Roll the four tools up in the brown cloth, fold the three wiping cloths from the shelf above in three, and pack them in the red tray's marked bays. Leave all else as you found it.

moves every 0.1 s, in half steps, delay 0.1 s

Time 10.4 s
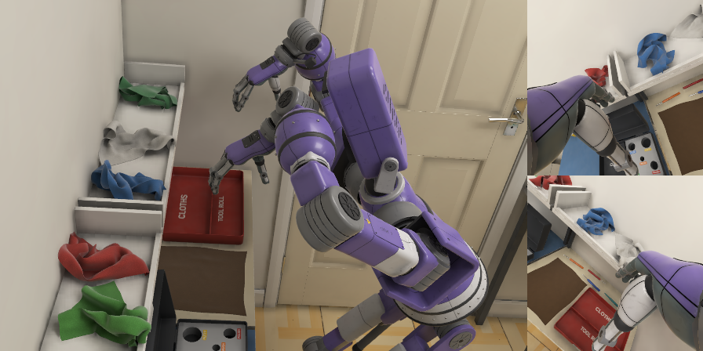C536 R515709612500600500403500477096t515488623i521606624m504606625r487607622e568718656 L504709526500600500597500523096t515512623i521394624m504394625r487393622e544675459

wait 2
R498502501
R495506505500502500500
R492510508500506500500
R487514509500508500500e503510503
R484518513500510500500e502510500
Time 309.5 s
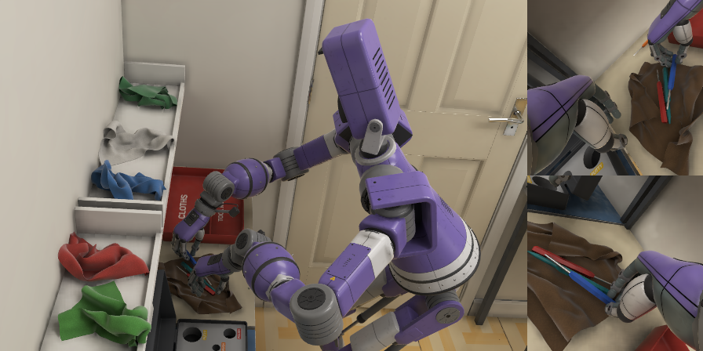C536 R474818579500600500423500437007t516536624i521558625m504557625r487554621e546778645 L491801531500600500597500476027t515474625i521432626m504432626r488432622e547736457

R491480504
R493486502e493488504
R496492501500502500500
R498496501t499512496i499492497
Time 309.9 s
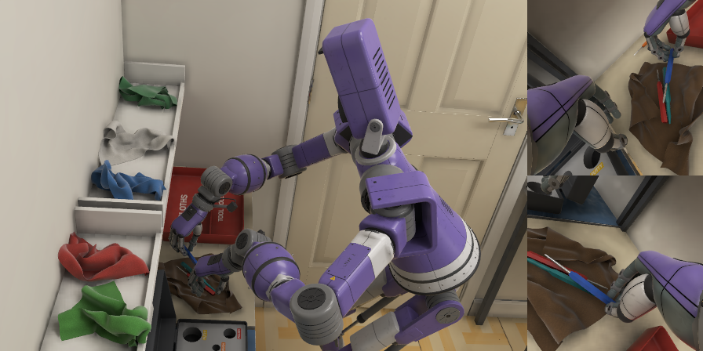C536 R472814580500600500423500437007t516536624i521558625m504557625r487554621e544776645 L491801531500600500597500476027t515474625i521432626m504432626r488432622e547736457

hold
hold
hold
R494498500500502502500
R487494501498506501500
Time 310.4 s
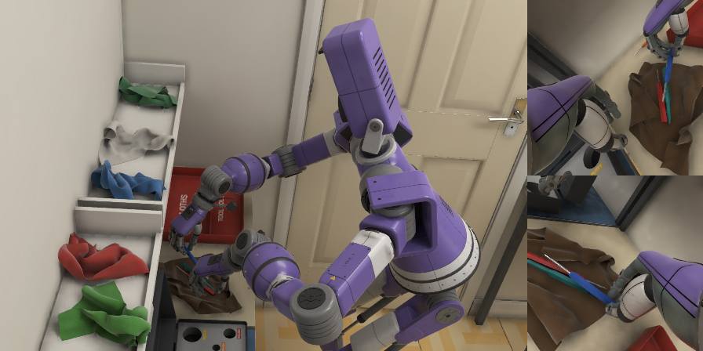C536 R472814580500600500422500437007t515536624i521558625m504557625r487554621e544776646 L491801531500600500597500476027t515474625i521432626m504432626r488432622e547736457

R479492501497512503500
R473490499497516503500
R468490498497520505500
R462490496496520507500
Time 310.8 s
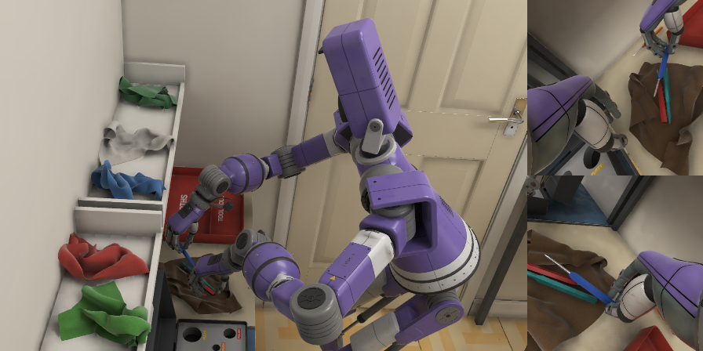C536 R468812580498600498418498443007t515536624i521558625m504557625r487554621e543776644 L491801531500600500597500476027t515474625i521432626m504432626r488432622e547736457

R457494491498520508500
R454496486499520506500
R454500480499520506500
R454502480499518506500
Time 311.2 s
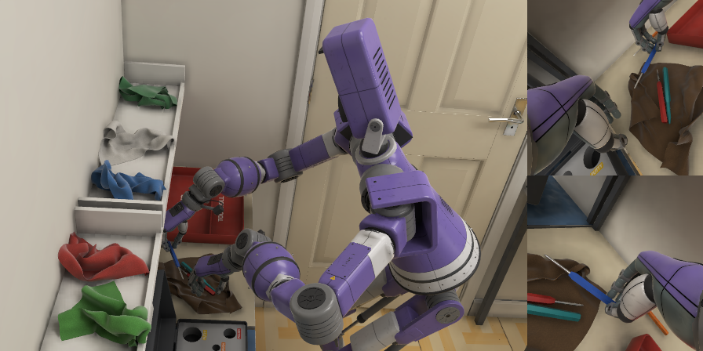C536 R459811578494600497411493456007t515536624i521558625m504557625r487554621e540776638 L491801531500600500597500476027t515474625i521432626m504432626r488432622e547736457

R454502478498518508500
R455500480498518508500
R456500478498518508500
R454502478498520508500
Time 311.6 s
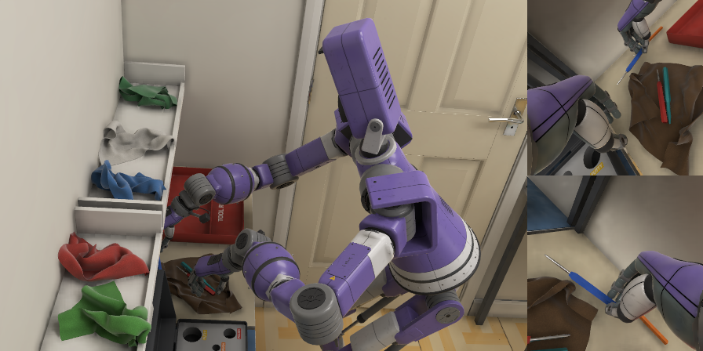C536 R450811574489599497406489468007t515536624i521558625m504557625r487554621e537775629 L491801531500600500597500476027t515474625i521432626m504432626r488432622e547736457

R454502478499520506500
R452502479499518506500
R454512478499518506500
R458524477499516506500
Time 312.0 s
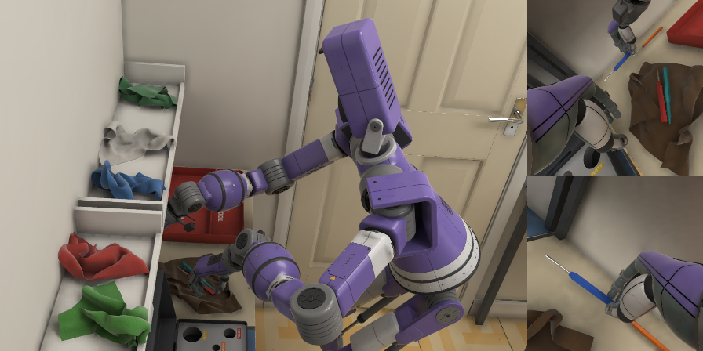C536 R440812570485599497403485481007t515536624i521558625m504557625r487554621e532772619 L491801531500600500597500476027t515474625i521432626m504432626r488432622e547736457

R472534480499512504500
R483538485
R492534492500504500500
R497526497
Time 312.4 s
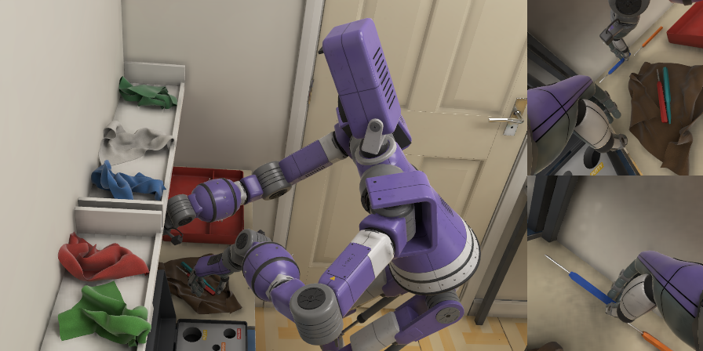C536 R433818566483598498402483489007t515536624i521558625m504557625r487554621e530769609 L491801531500600500597500476027t515474625i521432626m504432626r488432622e547736457

R500514500
R500506500t498511496m501496498
hold
hold
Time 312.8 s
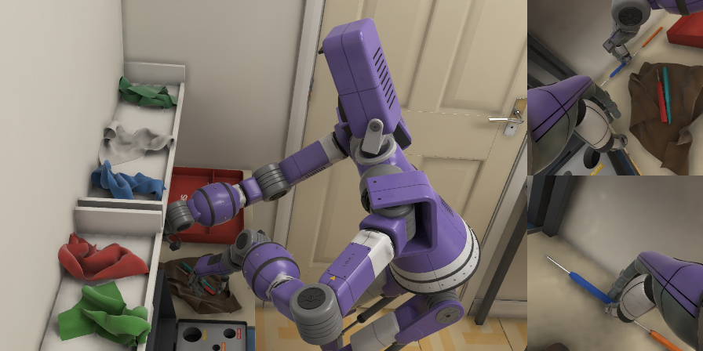C536 R433821566483599498402483490007t515536624i521558625m504557625r487554621e529768607 L491801531500600500597500476027t515474625i521432626m504432626r488432622e547736457

Rt499509497i500495498m500497499
Rt500503500i500498500m500499500r500499500
Rt500499500i500501500m500501500r500501500
Rt500499500i500502500m500502500r500502500
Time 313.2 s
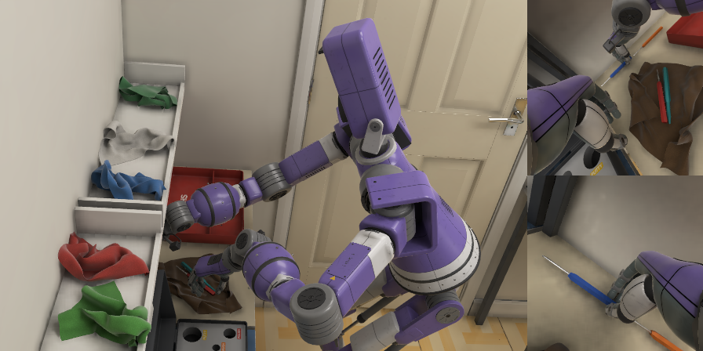C536 R433821566483599498402483490008t515535624i521558625m504557625r487554621e529768607 L491801531500600500597500476027t515474625i521432626m504432626r488432622e547736457

Rt500498500i500503500m500503500r500503500
Rt500496500i500505500m500505500r500506500
Rt500495500i500505500m500506500r500509500
Rr500508500
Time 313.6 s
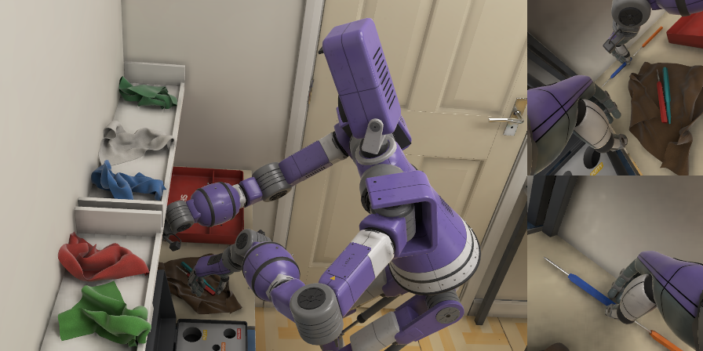C536 R433821566483599498402483490013t515533624i521561625m504560625r487557621e529768607 L491801531500600500597500476027t515474625i521432626m504432626r488432622e547736457

hold
hold
Rr500501500
hold
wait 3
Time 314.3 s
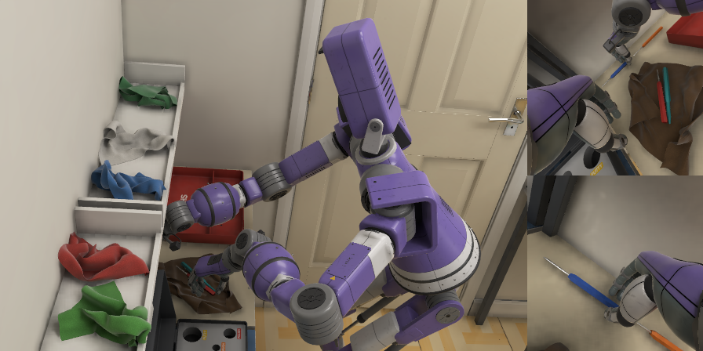C536 R433821566483599498402483490021t515529624i521564625m504565625r487565621e529768607 L491801531500600500597500476027t515474625i521432626m504432626r488432622e547736457

hold
R502488500
R506474501500496500500
R511462505500492500500
R518462509502488500500e504510542
R528470511502484499500
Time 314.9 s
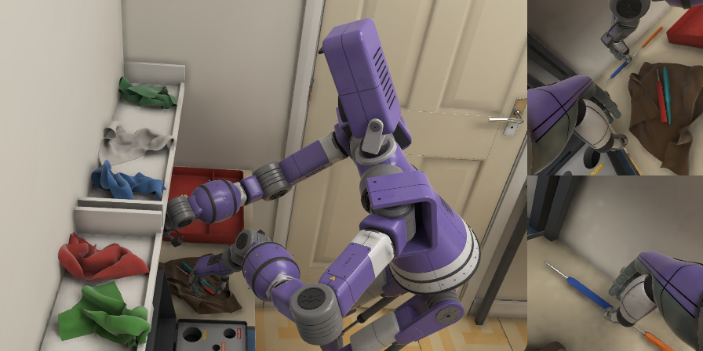C536 R434817566483598498402483488021t515529624i521564625m504565625r487565621e530769610 L491801531500600500597500476027t515474625i521432626m504432626r488432622e547736457

R536484513501478494500
R540494512501474494500
R542494513501474494500
R542496513501474494500
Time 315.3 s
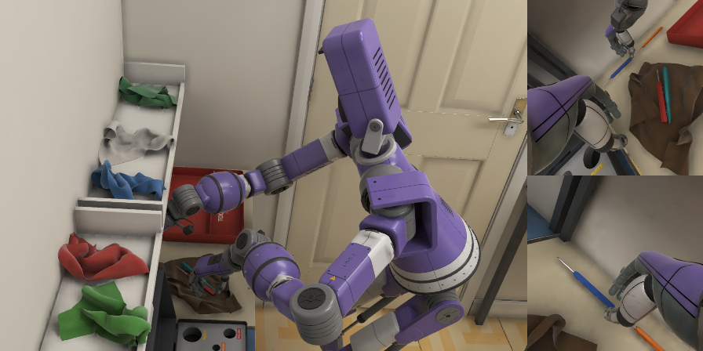C536 R441812568485599497405485473021t515529624i521564625m504565625r487565621e532772620 L491801531500600500597500476027t515474625i521432626m504432626r488432622e547736457

R542494515501474494500
R540494514501474494500
R542494515502474492500
R542494513502476492500
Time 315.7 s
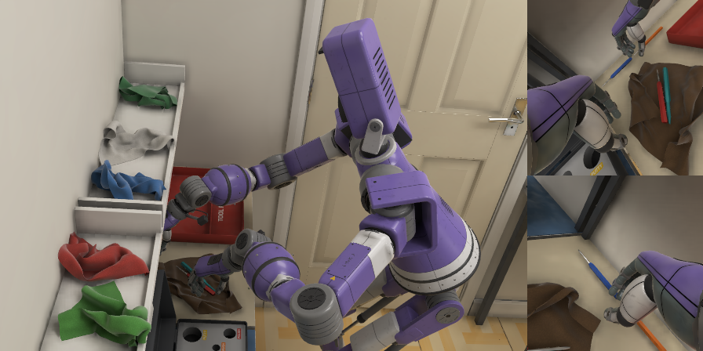C536 R449811571489599496411488456021t515529624i521564625m504565625r487565621e535774629 L491801531500600500597500476027t515474625i521432626m504432626r488432622e547736457

R542496513501476494500
R543502511503476495500
R544508507504476493500
R547512504504476493500
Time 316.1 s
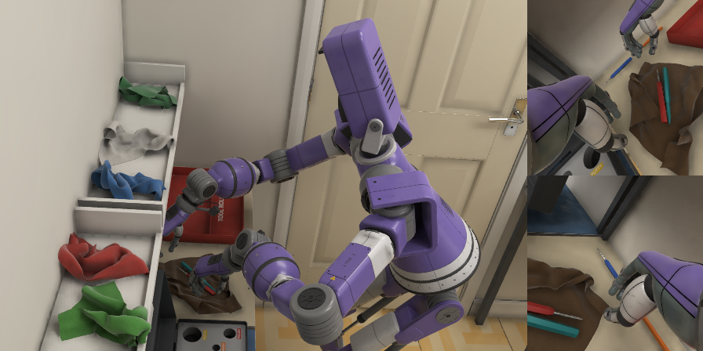C536 R458811574493600496419492442021t515529624i521564625m504565625r487565621e538774637 L491801531500600500597500476027t515474625i521432626m504432626r488432622e547736457

R545512501503476495500
R541512500503480495500
R533512500503484495500
R527510501503488497500
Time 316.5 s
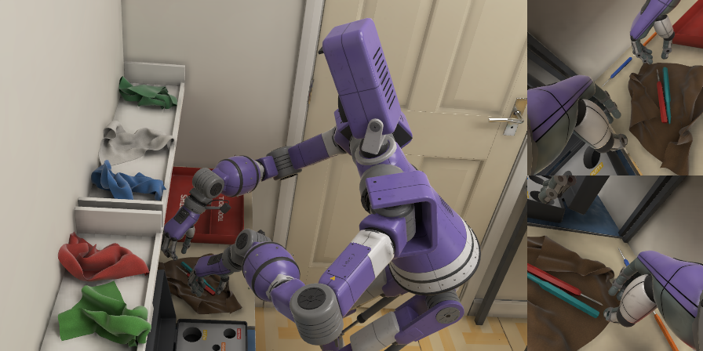C536 R468813574497600499430497429021t515529624i521564625m504565625r487565621e540775641 L491801531500600500597500476027t515474625i521432626m504432626r488432622e547736457

R518506501503490497500
R510502501
hold
hold
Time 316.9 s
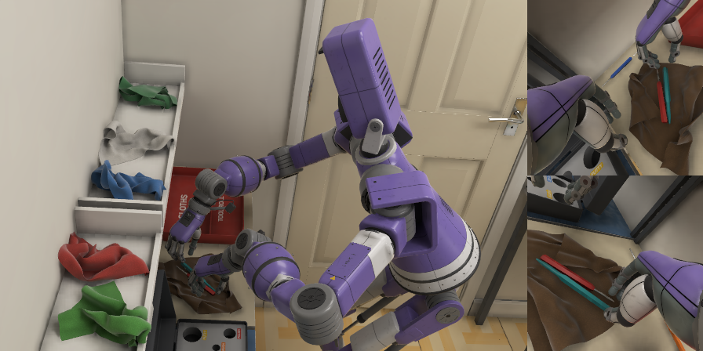C536 R472814574500600500435500424021t515529624i521564625m504565625r487565621e541775642 L491801531500600500597500476027t515474625i521432626m504432626r488432622e547736457

hold
R500502498
R500504498500502500500
R503506497500504500500
R505508497500506500500
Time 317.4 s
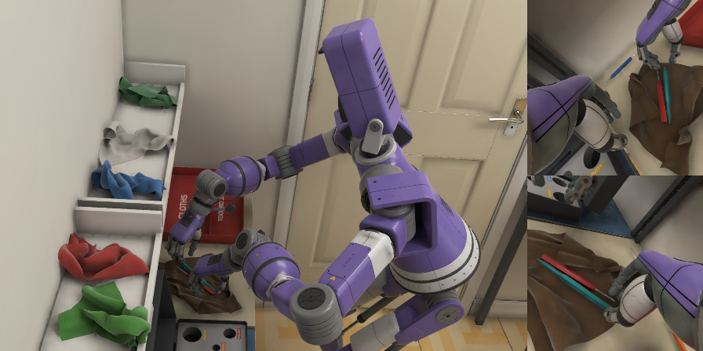C536 R472815574500600500434500425021t515529624i521564625m504565625r487565621e541775642 L491801531500600500597500476027t515474625i521432626m504432626r488432622e547736457

R507508496500506500500
R507510496500506500500
R505514495498506500500
R505518495
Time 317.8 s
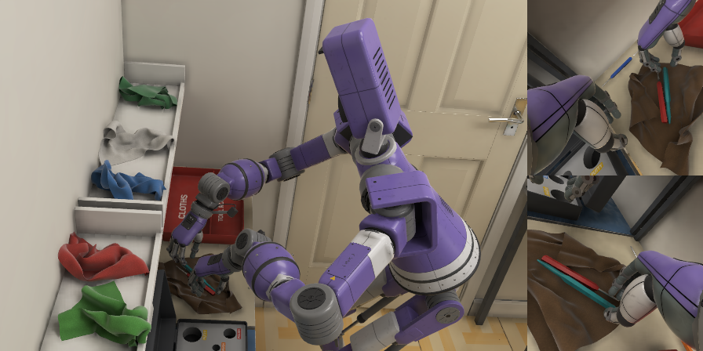C536 R473817573500600500431500428021t515529624i521564625m504565625r487565621e543776642 L491801531500600500597500476027t515474625i521432626m504432626r488432622e547736457

R502516499500502500500
R500514500
R500512500
R500510500
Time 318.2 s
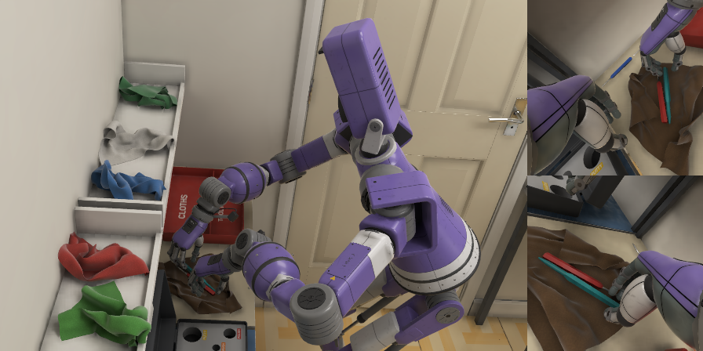C536 R474820573500600500430500429021t515529624i521564625m504565625r487565621e544778641 L491801531500600500597500476027t515474625i521432626m504432626r488432622e547736457

hold
R500502500
hold
hold
R500502500
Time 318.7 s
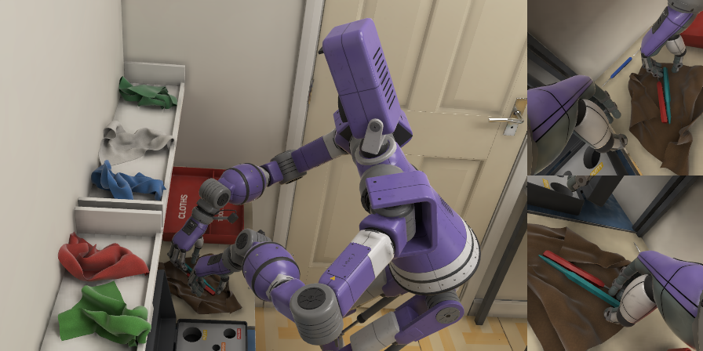C536 R474821573500600500430500429021t515529624i521564625m504565625r487565621e544778641 L491801531500600500597500476027t515474625i521432626m504432626r488432622e547736457

R500506500
R500506500
hold
hold
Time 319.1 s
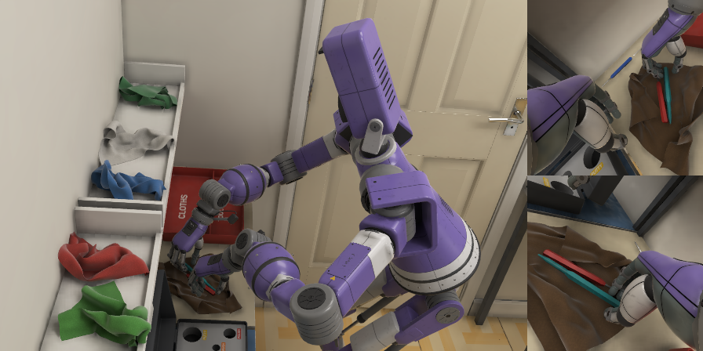C536 R474822573500600500430500429021t515529624i521564625m504565625r487565621e544778641 L491801531500600500597500476027t515474625i521432626m504432626r488432622e547736457

hold
Rt500501500i500501500
Rt500505500i500496500m500495500r500495500
hold
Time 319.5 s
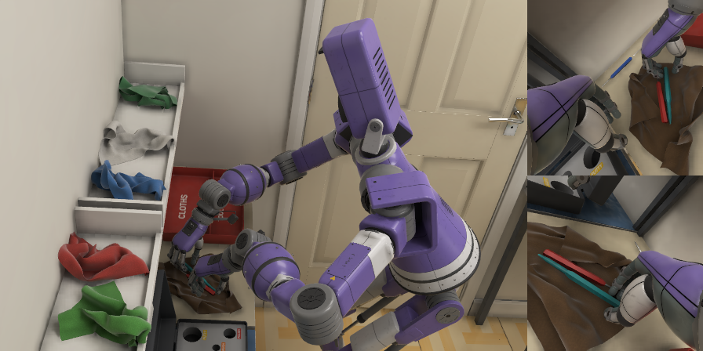C536 R474822573500600500430500429020t515529624i521565625m504565625r487565621e544778641 L491801531500600500597500476027t515474625i521432626m504432626r488432622e547736457

R499500498t500505500
Rt500505500i500496500m500495500r500495500
Rt500504500i500496500m500495500r500495500
Rt500501500i500496500m500495500r500495500
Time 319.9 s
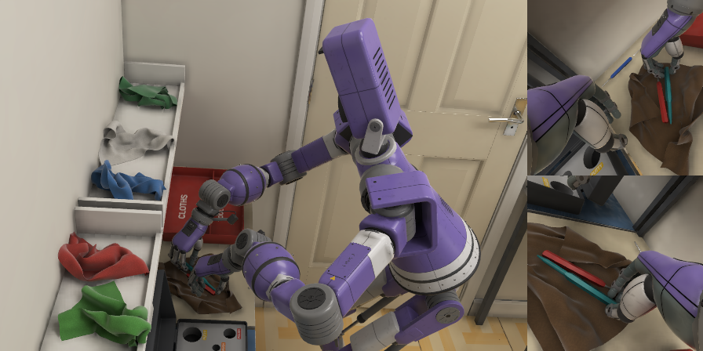C536 R474822572500600500430500429010t515535625i521560625m504559625r487559622e544778641 L491801531500600500597500476027t515474625i521432626m504432626r488432622e547736457

Rt501503499i500499500m500499500r500496500
Rt501509497i500498499m500499499
Rt501514495i500496498m500498498
Rt501514495i499494497
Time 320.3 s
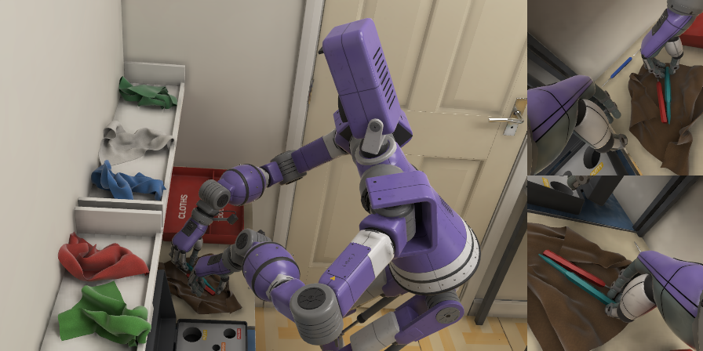C536 R474822572500600500430500429008t515536624i521559625m504558626r487554622e544778641 L491801531500600500597500476027t515474625i521432626m504432626r488432622e547736457

Ri499493497m500495497
Rt501511497
R498500500
hold
